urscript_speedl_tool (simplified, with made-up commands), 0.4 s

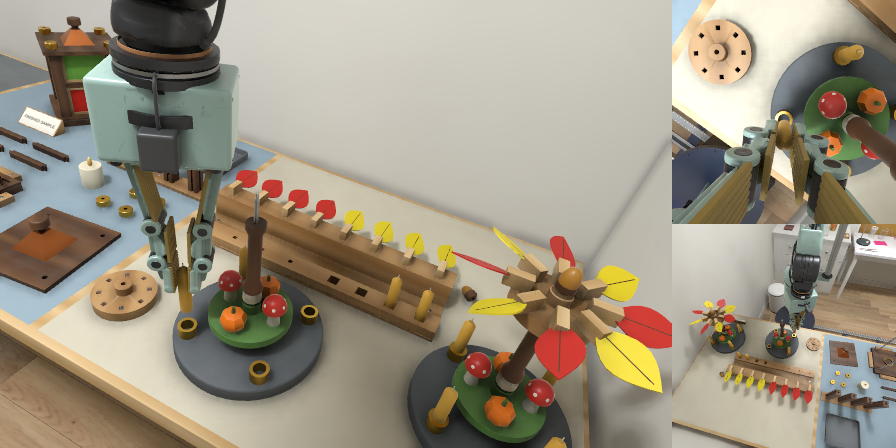R -129 376 395, 0 100 0, 100 0 9, 15. Camera 512, 9 58 81, 99 -15 0

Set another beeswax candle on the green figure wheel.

speedl(in_tool([0.000, 0.000, 0.075, 0.00, 0.00, 0.00]), a=5)
rq_move(242)
